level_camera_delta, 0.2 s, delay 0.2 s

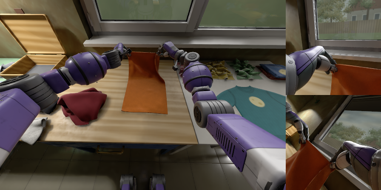R 105 332 599, -47 64 61, -39 -77 51, 0, tips 13 39 125, 20 50 125, 4 53 127, -12 45 120. L -91 332 589, 42 70 57, 43 40 -81, 0, tips 17 -43 126, 23 -57 127, 3 -51 126, -13 -47 122. Base. Head 0 53. Camera 1293, 0 79 61, 100 0 0

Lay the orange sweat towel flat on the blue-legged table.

R498524527500511500501t503523491i499489495m501492496 L496523527511506518500t501473489i497518493m501509495 B500500500
